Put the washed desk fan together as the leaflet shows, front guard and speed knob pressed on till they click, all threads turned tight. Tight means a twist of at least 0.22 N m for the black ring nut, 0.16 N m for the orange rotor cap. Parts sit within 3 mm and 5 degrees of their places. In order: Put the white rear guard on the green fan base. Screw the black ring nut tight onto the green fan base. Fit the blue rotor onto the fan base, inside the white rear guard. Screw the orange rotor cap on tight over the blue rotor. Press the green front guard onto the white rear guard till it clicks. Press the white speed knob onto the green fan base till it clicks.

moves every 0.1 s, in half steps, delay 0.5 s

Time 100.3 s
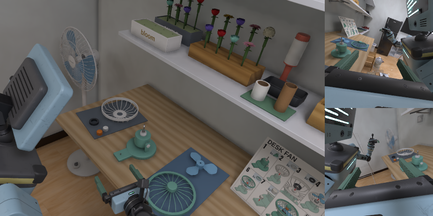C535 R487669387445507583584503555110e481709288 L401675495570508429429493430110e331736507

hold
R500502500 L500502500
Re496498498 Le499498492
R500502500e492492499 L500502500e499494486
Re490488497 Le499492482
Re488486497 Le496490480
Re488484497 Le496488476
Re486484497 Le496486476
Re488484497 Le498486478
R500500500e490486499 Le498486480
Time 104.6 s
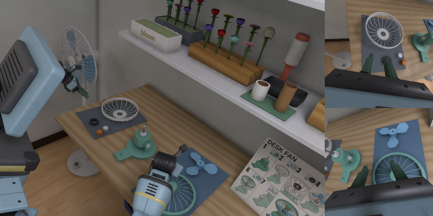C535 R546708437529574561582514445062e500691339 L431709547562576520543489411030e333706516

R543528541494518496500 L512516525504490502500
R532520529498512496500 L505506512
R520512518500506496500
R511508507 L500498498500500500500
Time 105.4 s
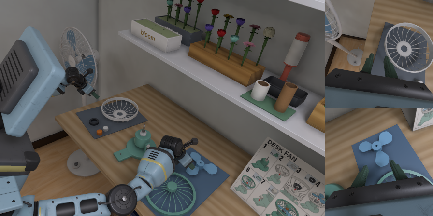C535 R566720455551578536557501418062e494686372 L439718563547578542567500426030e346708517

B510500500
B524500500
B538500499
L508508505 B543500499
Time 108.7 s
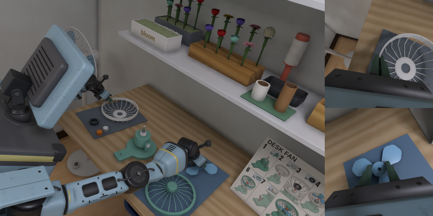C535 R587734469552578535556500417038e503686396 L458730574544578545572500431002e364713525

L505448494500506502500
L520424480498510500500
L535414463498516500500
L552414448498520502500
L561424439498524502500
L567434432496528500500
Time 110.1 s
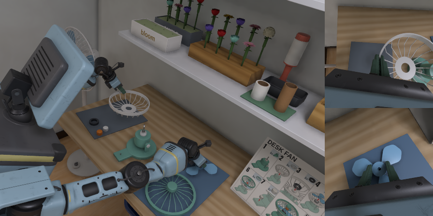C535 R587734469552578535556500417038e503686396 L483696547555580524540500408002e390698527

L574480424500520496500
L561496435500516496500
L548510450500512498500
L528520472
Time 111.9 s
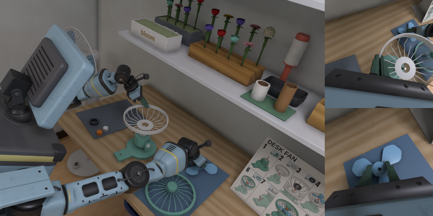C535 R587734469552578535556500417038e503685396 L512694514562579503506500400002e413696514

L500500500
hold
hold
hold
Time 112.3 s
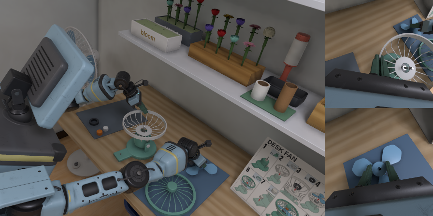C535 R587734469552578535556500417038e503686396 L512701514561579503506500400002e412699514

L500502500
L500506500
L500510500
L500510498
L500510498
L500512500
L500512500
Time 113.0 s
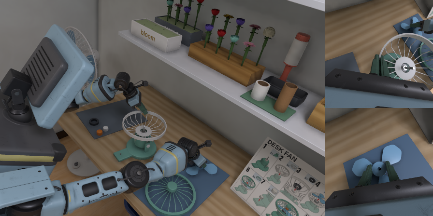C535 R587734469552578535556500417038e503686396 L512702514561579503506500400002e412699514

L498512500
L500510500
L500510500
L500506500
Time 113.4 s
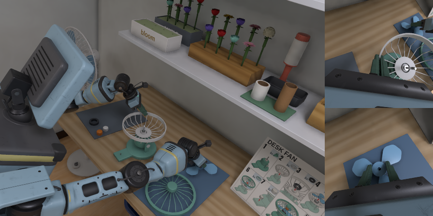C535 R587734469552578535556500417038e503686396 L512704514561579503506500400002e411701514

L500506500
L500506500
L500508500
L500510500
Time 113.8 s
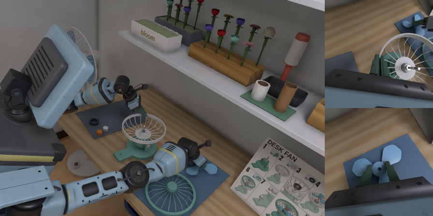C535 R587734469552578535556500417038e503686396 L512706514561579503506500400002e410702514

L500500500500500500500
hold
hold
hold
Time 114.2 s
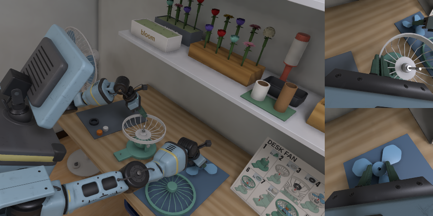C535 R587734469552578535556500417038e503685396 L512707514562578503506499400002e410702514

hold
hold
L500500498500500502540
L500500498502500502540
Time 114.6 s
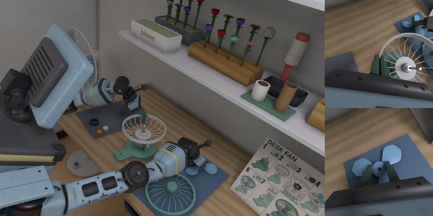C535 R587734469552578535556500417038e503686396 L512707514562578503506499400002e410702514

L500500500502500500540
L500500500500500500540
L500500500498500500537
hold
hold
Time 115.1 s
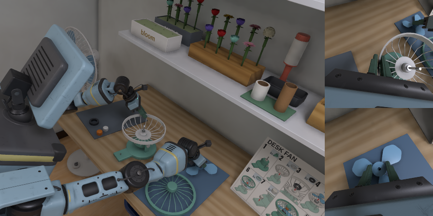C535 R587734469552578535556500417038e503685396 L512707514561579503506499400024e410702514

hold
hold
hold
L498494500
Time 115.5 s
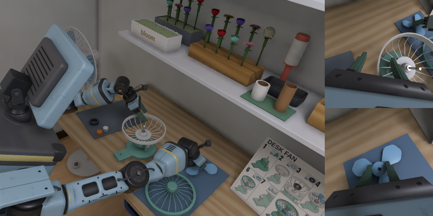C535 R587734469552578535556500417038e503685396 L512707514561579503506499400075e410702514

L490474501502502502500
L476454502502502504500
L448450506503504510500
L421460512503508516500
L401474518504510522500
L389488521504512528500e445476543
L385502521507516532500e430460552
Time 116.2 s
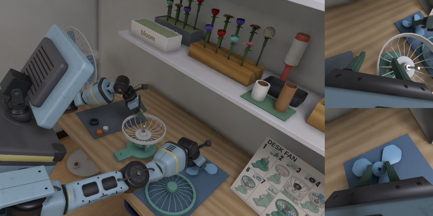C535 R587734469552578535556500417038e503686396 L511705514561579503505499400075e410701515

L384512523505518534500e420448553
L384522523503518536500e416446547
L387530523503518534500e417446539
L391542521503516534500e416452531
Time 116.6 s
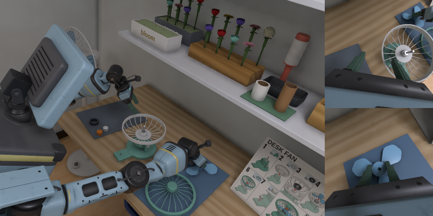C535 R587734469552578535556500417038e503686396 L493696517551586503499503400075e401695523

L397550520501516532500e420458523
L409564519498514528500e431476514
L427574516498512524500
L452572508499510518500
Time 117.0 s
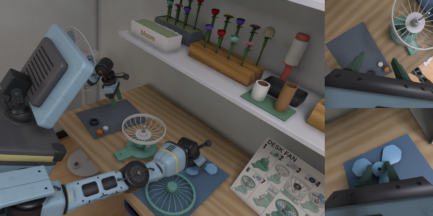C535 R587734469552578535556500417038e503686396 L469700522529596502486506401075e384684533

L474564504499508512500
L488546503
L496532502500500504500
L500514500
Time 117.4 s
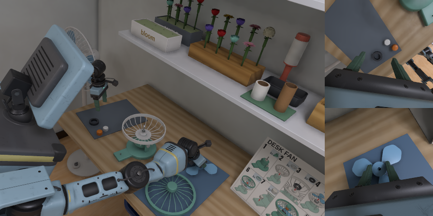C535 R587734469552578535556500417038e503686396 L449712527507600501474503404075e369680536

hold
hold
L500500500
hold
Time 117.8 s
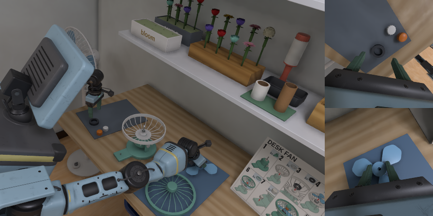C535 R587734469552578535556500417038e503686396 L443724528500600500469500405075e367683536

hold
L500504500
L496520502
L492538503500500498500
L492552503
L496554502
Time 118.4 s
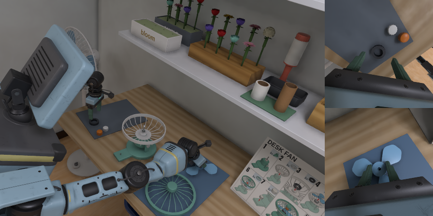C535 R587734469552578535556500417038e503686396 L444725528499600501470500405075e368683536

L498544502
L500530500
L500516500
hold
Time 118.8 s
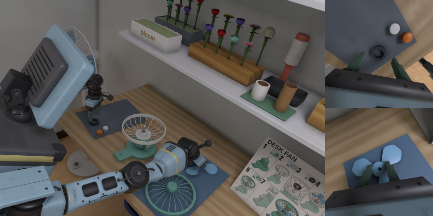C535 R587734469552578535556500417038e503686396 L443731528500600501470500405075e366685536

hold
hold
hold
L500500500500500498460
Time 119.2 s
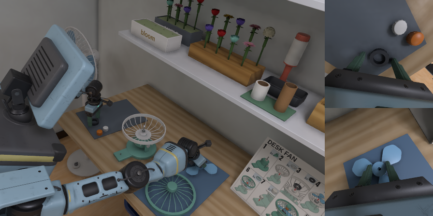C535 R587734469552578535556500417038e503686396 L442739528500600500469500405075e365689535

L500500500500500498460
L498500500500500500460
L498500500500500502460
L500500500500500500490
L500500500500500500490
L500500500500500500490
hold
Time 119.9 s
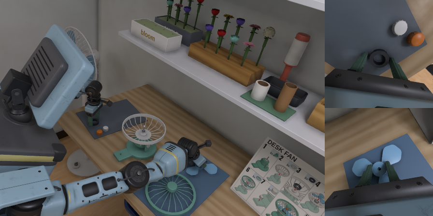C535 R587734469552578535556500417038e503686396 L443739528501600500469501405051e364689535

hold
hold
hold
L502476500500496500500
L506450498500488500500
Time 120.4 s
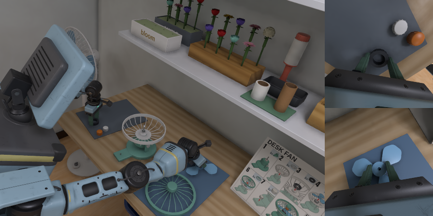C535 R587734469552578535556500417038e503686396 L442739528500600500469500405051e364689535

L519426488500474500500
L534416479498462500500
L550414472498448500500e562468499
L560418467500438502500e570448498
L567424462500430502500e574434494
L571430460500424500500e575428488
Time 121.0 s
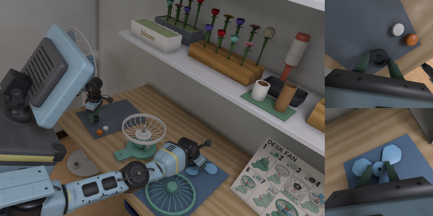C535 R587734469552578535556500417038e503686396 L444730527501600500479500402052e367686536

L575438458500418500500e577440480
L579444456500414500500e582440471
L582448453500414502500e581444463
L582454453500414502500
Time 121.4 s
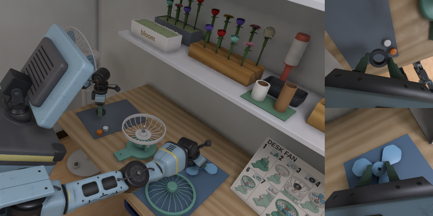C535 R587734469552578535556500417038e503685396 L456712520500600500523500403051e381676535

L584462451500414500500
L588468451500414500500
L590478451500420500500
L592486448500426500500
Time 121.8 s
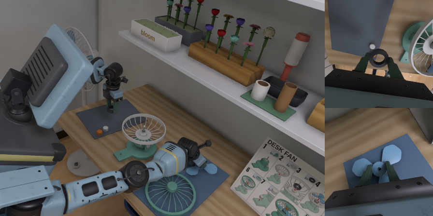C535 R587734469552578535556500417038e503685396 L472700511500600500575500434051e398663529

L592500448500432500500
L586514451500440500500
L567534462502454500500
L544552476502466500500
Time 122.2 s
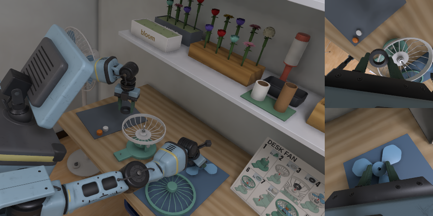C535 R587734469552578535556500417038e503685396 L491693500500600500599500490051e417657516

L521562490500480500500
L508562497500492500500
L500548502
L498532500
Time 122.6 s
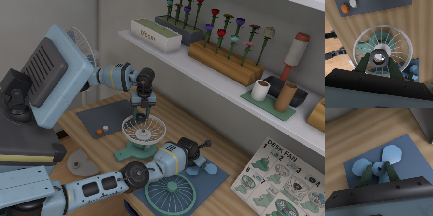C535 R587734469552578535556500417038e503685396 L508695489500600500594500533051e433656497

L498514500
L500506500500498500500
hold
hold
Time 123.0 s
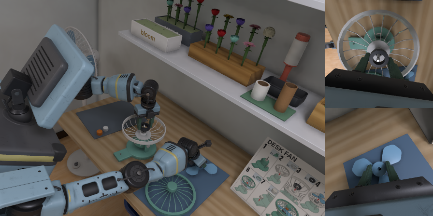C535 R587734469552578535556500417038e503685396 L511708488500600500591500542051e435662495

hold
hold
L498502498
L498506498
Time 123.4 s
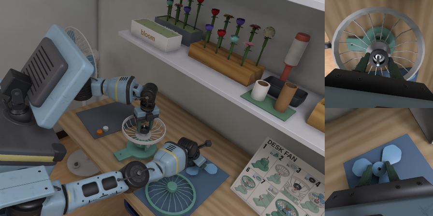C535 R587734469552578535556500417038e503685396 L511709488500600500591500542051e434664496

L498510500
L500510502
L500510502
L500508500
L500506500
L500506500
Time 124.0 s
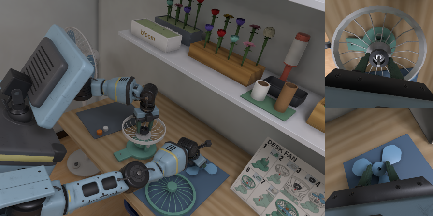C535 R587734469552578535556500417038e503685396 L511711488500600500591500542051e434664497

L500506500
L500500500
hold
hold
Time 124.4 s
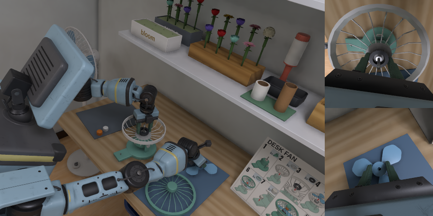C535 R587734469552578535556500417038e503685396 L511712488500600501591500542051e434665497

hold
hold
hold
L500500500500548500500
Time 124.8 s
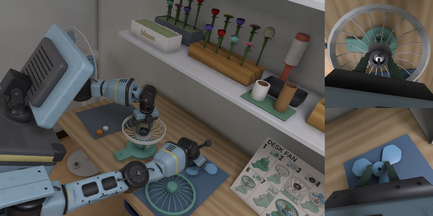C535 R587734469552578535556500417038e503686396 L511712488500600501591499542050e434665497

L500502500500594500500
L500502500500612500500
L500502500500614500500
L502502500500616500500
L502502500500616498500
L502502500500614498500
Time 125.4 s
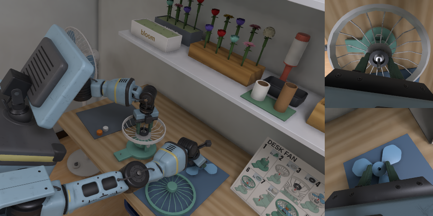C535 R587734469552578535556500417038e503685396 L511712488500600501598500520050e434665497

L502502500500614498500
L502502500500614498500
L502502500500616498500
L502502500500616498500
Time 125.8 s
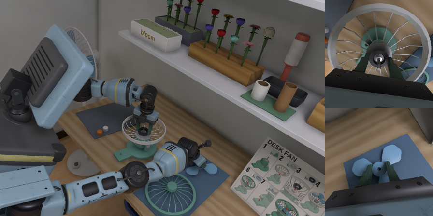C535 R587734469552578535556500417038e503685396 L511713488499600501580501441050e434665497

L502502500500614498500
L502502500498614498500
L502502500498616498500
L502502500498616498500
